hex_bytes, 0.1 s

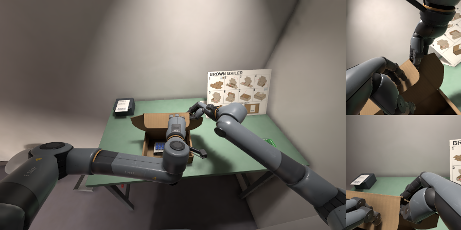R 75 460 454, -70 71 3, 2 -3 100, 0, tips 16 38 123, 24 51 123, 6 52 124, -13 52 121. L 28 462 378, 1 86 51, -2 51 -86, 49, tips 17 -13 123, 26 -79 125, 6 -79 124, -16 -81 121. Base. Head -1 45. Camera 652, 0 70 71, 100 0 0

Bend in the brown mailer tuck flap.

800800800800800800FFF8008008008008008008008008008008008008008008008008008007BA800800800800800800800800800800800800800800800800800
